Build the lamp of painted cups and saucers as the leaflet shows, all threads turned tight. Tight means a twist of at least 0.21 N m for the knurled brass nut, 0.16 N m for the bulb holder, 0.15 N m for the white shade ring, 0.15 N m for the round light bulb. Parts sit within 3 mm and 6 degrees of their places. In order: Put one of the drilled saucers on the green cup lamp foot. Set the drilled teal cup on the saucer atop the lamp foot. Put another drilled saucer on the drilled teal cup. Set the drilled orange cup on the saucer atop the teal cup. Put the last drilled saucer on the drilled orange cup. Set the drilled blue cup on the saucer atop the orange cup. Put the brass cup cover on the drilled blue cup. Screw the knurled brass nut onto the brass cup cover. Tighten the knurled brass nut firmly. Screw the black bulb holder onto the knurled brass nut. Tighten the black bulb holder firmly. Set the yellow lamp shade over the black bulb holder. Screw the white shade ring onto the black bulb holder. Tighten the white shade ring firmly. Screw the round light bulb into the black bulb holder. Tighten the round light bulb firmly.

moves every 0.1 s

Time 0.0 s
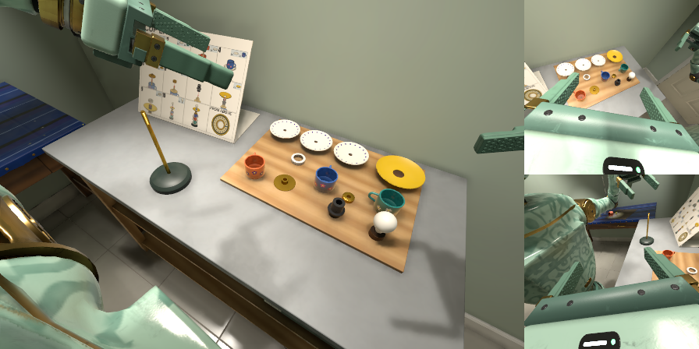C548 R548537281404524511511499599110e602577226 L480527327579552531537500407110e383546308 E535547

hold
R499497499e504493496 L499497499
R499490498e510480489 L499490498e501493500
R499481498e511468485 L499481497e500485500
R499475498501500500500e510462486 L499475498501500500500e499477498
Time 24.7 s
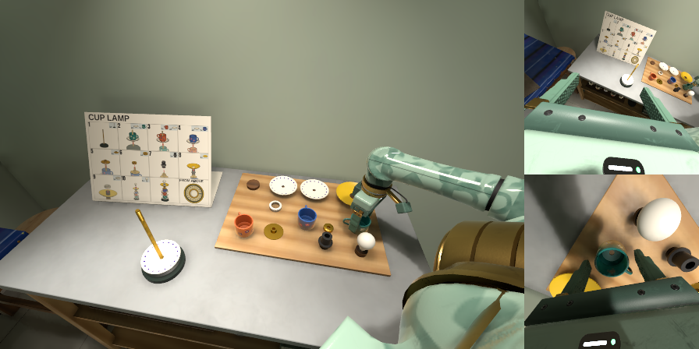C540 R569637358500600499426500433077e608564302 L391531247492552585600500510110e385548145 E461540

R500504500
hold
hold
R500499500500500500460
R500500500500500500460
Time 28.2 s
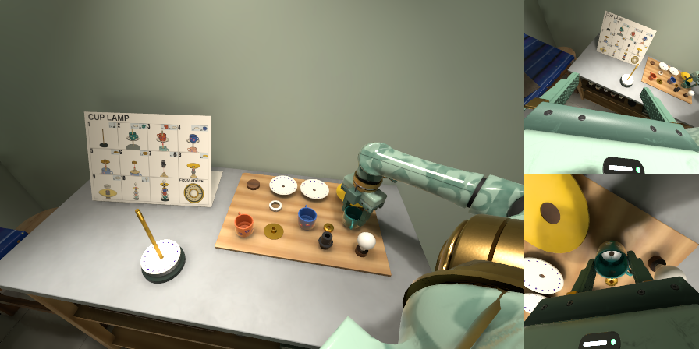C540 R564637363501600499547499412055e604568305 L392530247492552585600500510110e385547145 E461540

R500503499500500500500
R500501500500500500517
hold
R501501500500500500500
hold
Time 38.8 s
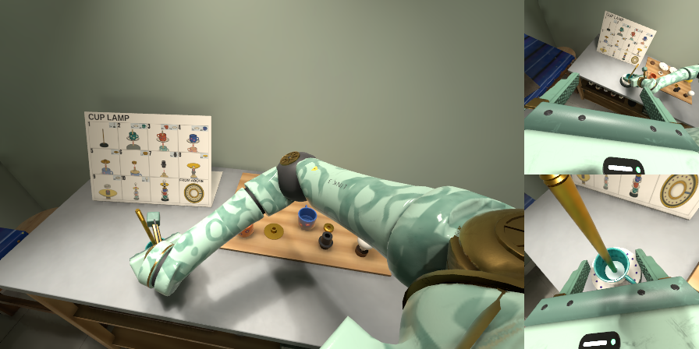C540 R427631333452565559577499563082e513568331 L392530247492552585600500510110e385548145 E461540

R514477486
R524470486
R533468492500500500528
R539478508
R542490524500501499500
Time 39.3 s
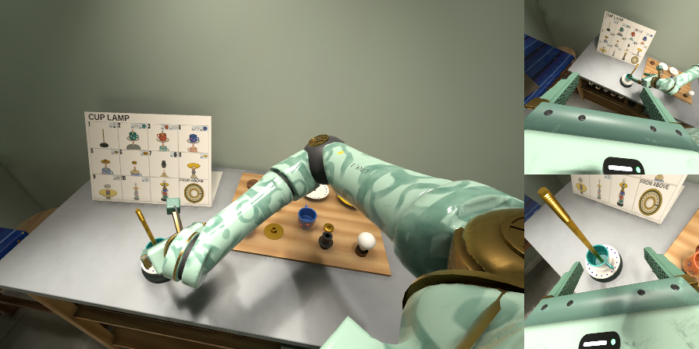C540 R443618332452565559577500564110e525563338 L392530247492552585600500510110e385548146 E461540

R543497532e548484512
R543499534500501500500e552483509
R543500534e552485504
R543500533e551486500
R542499534500501500500e550485496
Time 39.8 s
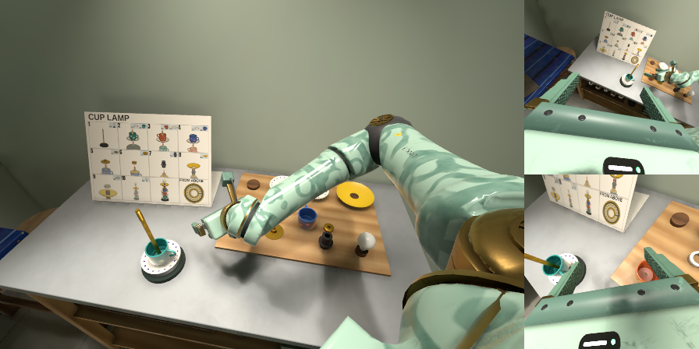C540 R467618350453565560578499563110e553555341 L392530247492552585600500510110e385548145 E461540

R542500534e548486492
R542500534e546487489
R543500534e543489486
R542500534500501500500e539489485
R542500534
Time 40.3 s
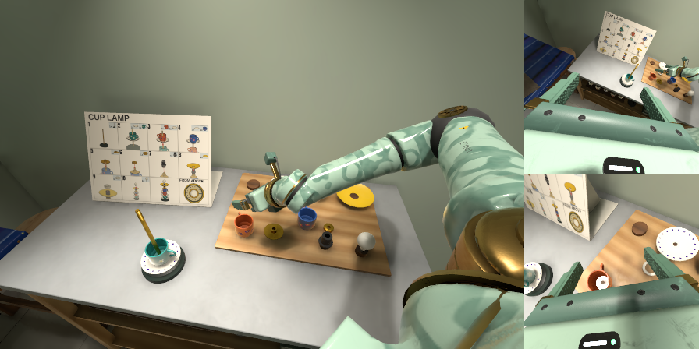C540 R490618370453565560579500562110e577548335 L391530247492552585600500510110e385548145 E461540

R542499533
R543499533
R542500534500501500500
R540503534
R534512535
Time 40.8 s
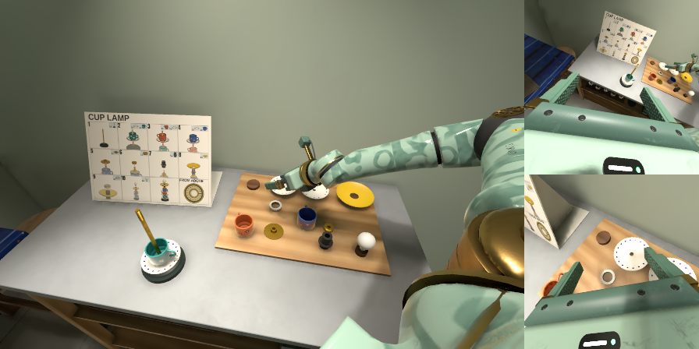C540 R510619387454565560579500561110e591545327 L391530247492552585600500510110e385548146 E461540

R526521534500501500500
R512524525
R501522514
R497513505
hold
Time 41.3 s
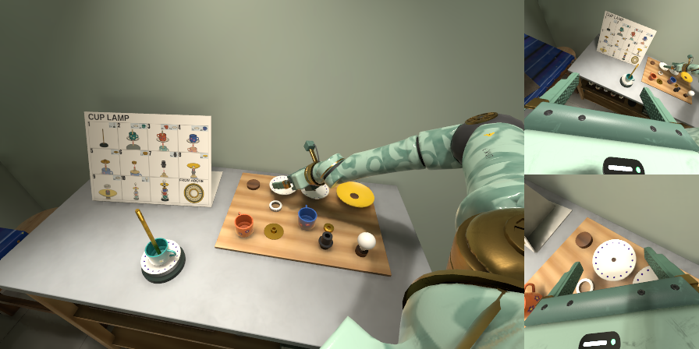C540 R516630399454565560580500561110e587548330 L392530247492552585600500510110e385548145 E461540

hold
hold
R496509505
R493519510
R493523511
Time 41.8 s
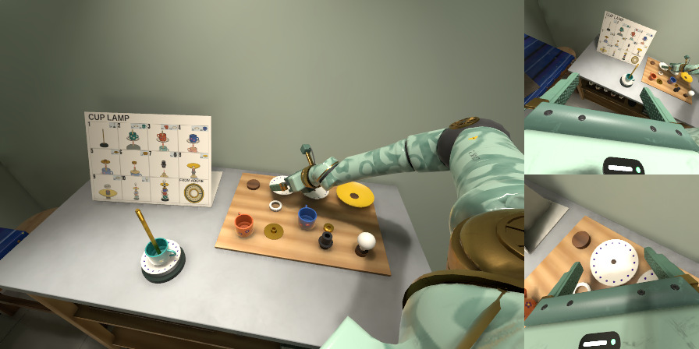C540 R514635401454565560580500561110e583551332 L392530247492552585600500510110e385548145 E461540

R494522509
R495517506
R497511504
R499505502
hold
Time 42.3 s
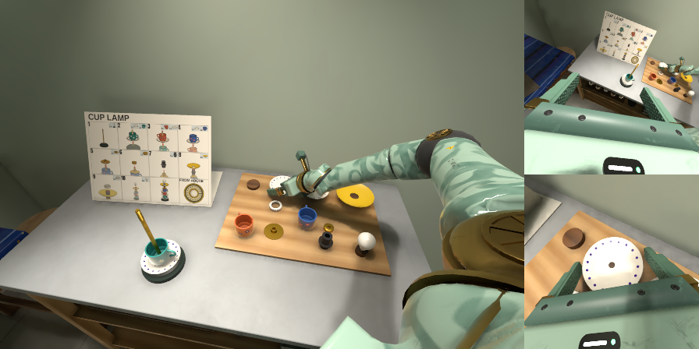C540 R512642404454565560580500561110e577558333 L391530247492552585600500510110e385548145 E461540

hold
R500499500500500500460
R500500500500500500460
R500500500500500500460
R501500499500500500490
R501500499500500500490
R500500500500500500490
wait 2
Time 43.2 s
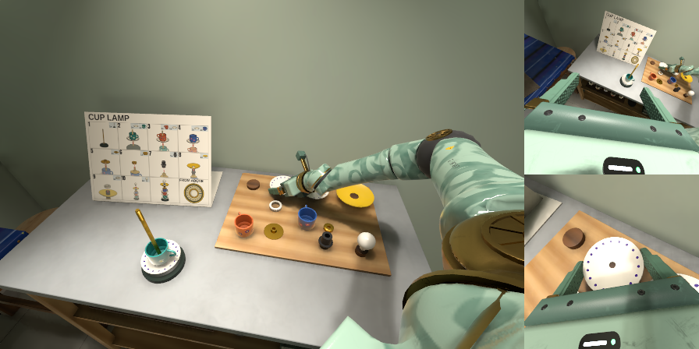C540 R512642404454565560580500561097e577558333 L391530247492552585600500510110e385548146 E461540

hold
hold
R500487499
R498474498
R490467491
R480466483
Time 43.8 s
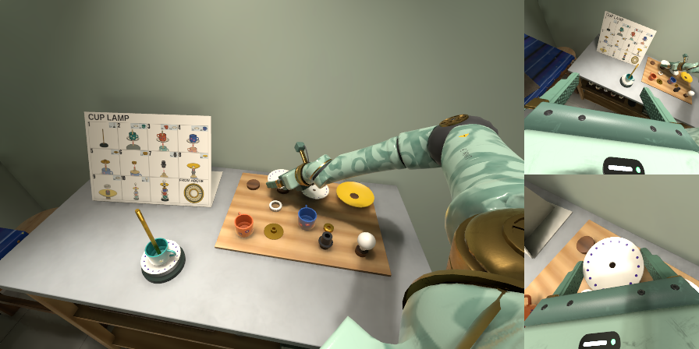C540 R509631401454565561580500560097e580551334 L391530247492552585600500510110e385548145 E461540

R472470477e499483503
R467475473
R464477471
R464478470
R464478471
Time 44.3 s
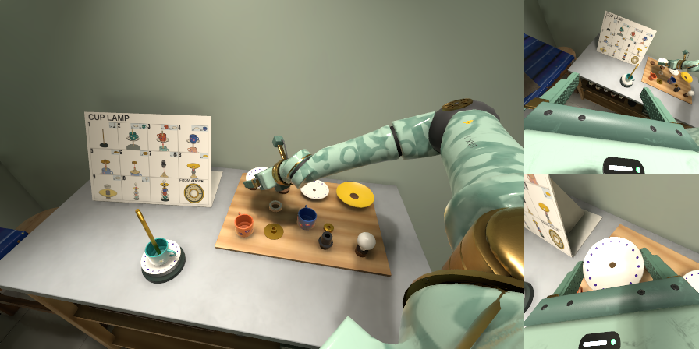C540 R493619388455565561580499560097e578545335 L391531247492552585600500510110e385548145 E461540

R464479471
R464478471
R465478471499500500500
R465478471e473492510
R465478471e469490510
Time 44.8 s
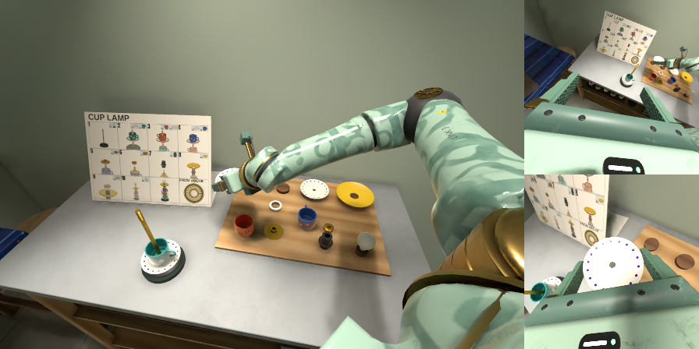C540 R471606370455566560580500560097e566543340 L392530247492552585600500510110e385548145 E461540

R465478471
R465478470
R464478470
R465479471
R465478471
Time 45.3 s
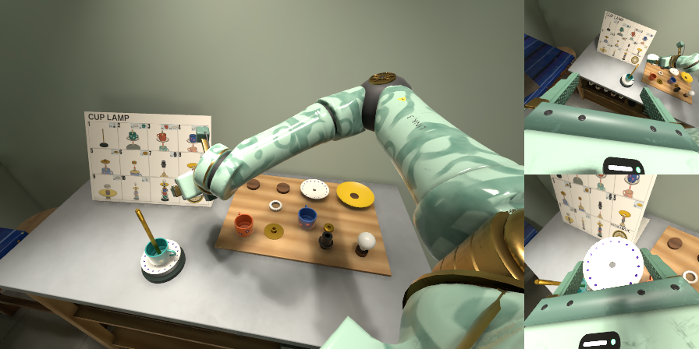C540 R452594353455566560580500560097e545538344 L392530247492552585600500510110e385547145 E461540

R465478471
R464482470e455486495
R463485469
R463492469
R466500471
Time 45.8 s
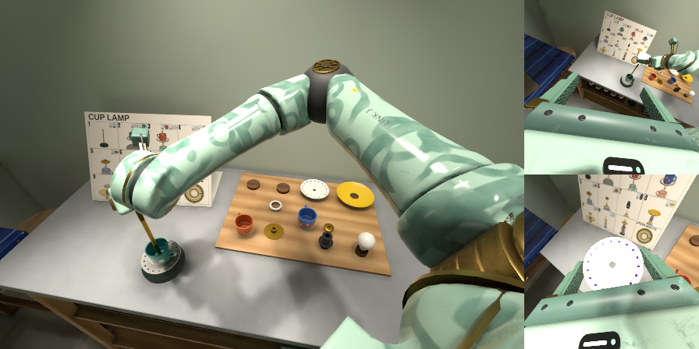C540 R432587337455566560580500560097e520532340 L392530247492552585600500510110e385547146 E461540

R477508481
R490513491
R498510497
hold
hold
